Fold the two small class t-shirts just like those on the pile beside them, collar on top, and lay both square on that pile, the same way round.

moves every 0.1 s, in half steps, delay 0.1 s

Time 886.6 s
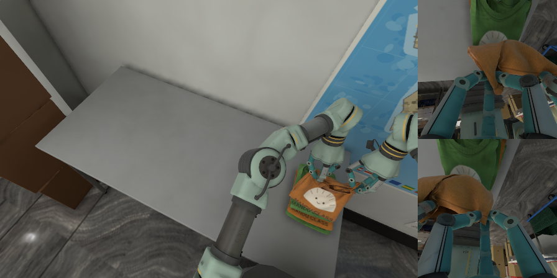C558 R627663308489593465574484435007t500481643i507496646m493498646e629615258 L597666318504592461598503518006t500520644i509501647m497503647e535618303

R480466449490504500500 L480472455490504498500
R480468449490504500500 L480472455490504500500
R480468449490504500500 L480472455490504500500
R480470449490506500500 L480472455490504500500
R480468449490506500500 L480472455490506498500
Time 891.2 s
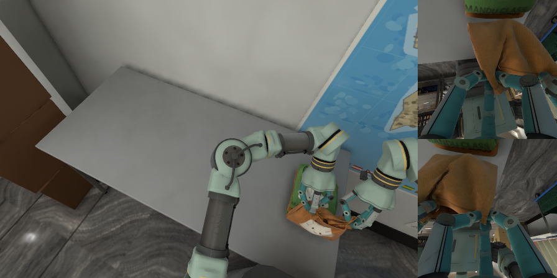C558 R615664283484584448569472434007t500481643i507496646m493498646e647609246 L586669294500582443599507511006t500520644i509501647m497503647e517621310

R516512540502494500500 L514510533502496502500
R517514538504494501500 L514512533502494500500
R517516536504494499500 L514514531504494501500
R516516534506494499500 L514514529506494499500
R516516534506494499500 L514514529506494499500
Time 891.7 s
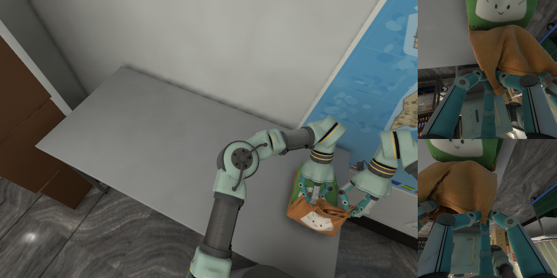C558 R619667292487585449572473436007t500481643i507496646m493498646e639611252 L589672302502582443599508514006t500520644i509501647m497503647e522623309

R516516534506494499500 L513514529506492499500
R516518534506492499500 L515516527506492499500
R516522532508492500500 L513516527510492500500
R516522530512492500500 L513518525512492500500
R516524530514492501500 L513520525514492501500
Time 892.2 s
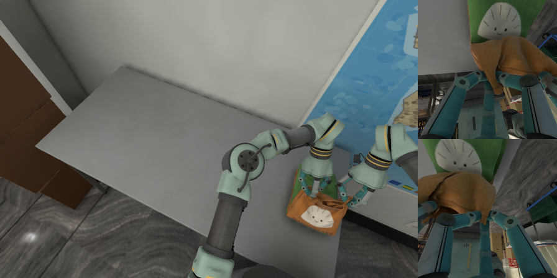C558 R622672300489587452575476439007t500481643i507497646m493498646e633616257 L593676309505585448598506520006t500520644i509501647m497503647e526624309

R516524530515492499500 L514522523514492501500
R516526530515492499500 L513520525514492501500
R515526527515492499500 L513520525514492501500
R515526527516492501500 L511520525514492501500
R513526525516494501500 L512520523514494501500
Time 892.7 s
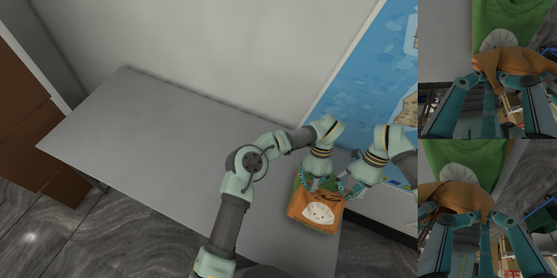C558 R626678308492592461579482441007t500481643i507497646m492498646e631621259 L596681315507590457596505526006t500520644i509501647m497503647e528626308

R514526523514494503500 L510518522516494501500
R514526521514494503500 L512518521516494501500
R514526521514494503500 L510518520516494503500
R514526521516496503500 L510520520514496503500t500484492
R512526521516498503500 L508518520514496503500
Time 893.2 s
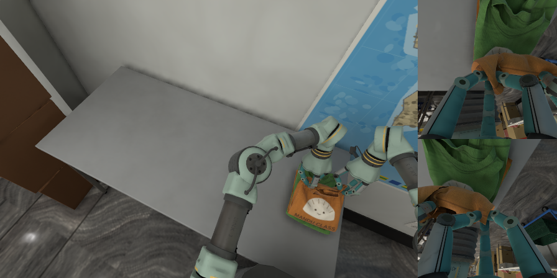C558 R629684314491595470582489443007t500481643i507496646m492498646e632626261 L598686321507594467595503531006t500520644i509501647m497503647e530627308

R513526517515498505500 L509518518514498503500
R511526515515498505500 L509516518515498505500
R510524512513498505500 L507516516515500505500
R507516507510500502500
R504508503506500501500 L501504504
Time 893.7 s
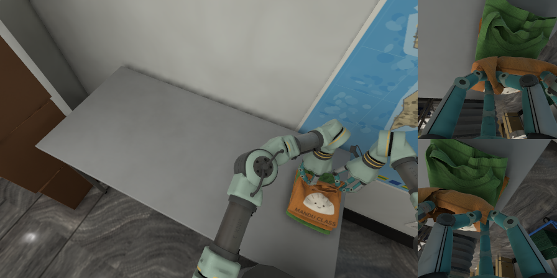C558 R632690319488597480583498444007t500481643i507496646m492498646e635629260 L600690325505597477595503532006t500520644i509501647m497503647e534628307

hold
R497498495
hold
hold
hold
hold
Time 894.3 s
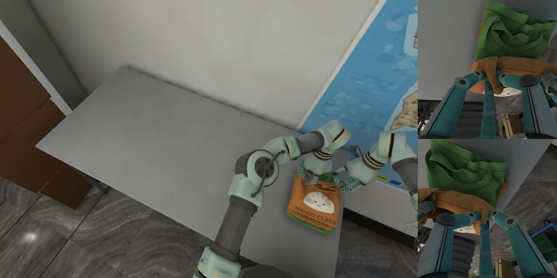C558 R632690320488598481583499444007t500481643i507496646m492498646e636630260 L601691326504597478595503532006t500520644i509501647m497503647e535628306

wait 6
R499498496502500500500 L498498500502498502500
R499498496504500501500t500510496i475494482m524492482 L498498502504500501500t500488495i474509482m523508482
R501500496t500501501i496505495m505504495 L499498504506500501500t500498500i494497494m502496495
R502500498506502499500t500492504i514516500m487514500 L499498506508502500500t500507502i512487499m483485499
R502500500506502499500t500490504i518517501m482516501 L501496506508500500500t500509503i516485500m478483500
R502498500509502498500t500489503i519515501m480514501 L501498506508502500500t500510503i519487501m477484501
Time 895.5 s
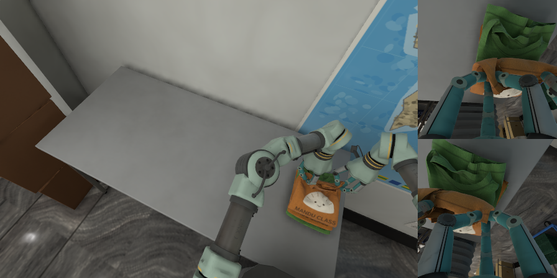C558 R633690320488598483583501444010t500480644i509502645m491503645e638630259 L601691327504598481595503532010t500521644i510496645m493498645e535627306

R502498500t500496501i510507501m490507501 L501498506506500499500t500504501i510494501m488493501
R502498502508502500500t500499500i503502500m497502500 L501498506506502499500i503498500m497498500
R505500505509502498500 L502498511509502498500t500499500m501501501
R507500507511504498500m501499500 L503498515511504496500i499501500
R508498510513504496500 L505498517513504496500
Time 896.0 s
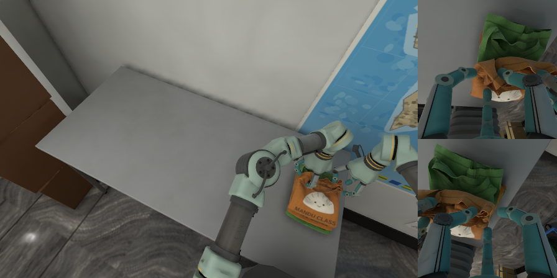C558 R633691322488599489582503443043t500471647i525515646m475515646e641629257 L601691329504599486595501531043t500529647i526485646m474485646e535627306

R508498512513504496500 L502496519513504496500
R508498512515504497500 L504496519513504496500
R508498512513504496500 L502498519513504496500
R508498512513504496500 L504498519513504496500
R509498514513504496500 L504498521515506497500
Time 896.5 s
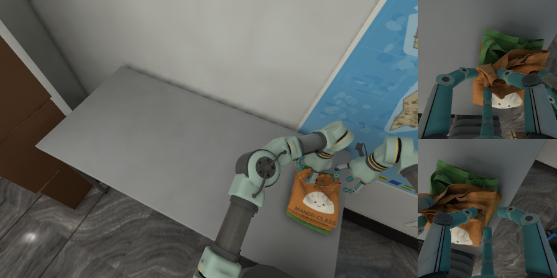C558 R635691325491600498580507441042t500471647i525515646m475515646e645629255 L602691334506600495596495528041t500529647i525486646m475486647e535626306

R511498515515506497500 L505498524515506497500
R511498516515506495500 L507498528515506495500
R513498519517508495500 L506498530517506495500
R512498521518508493500 L508498532518506493500
R512498521518508493500 L506498532518508493500
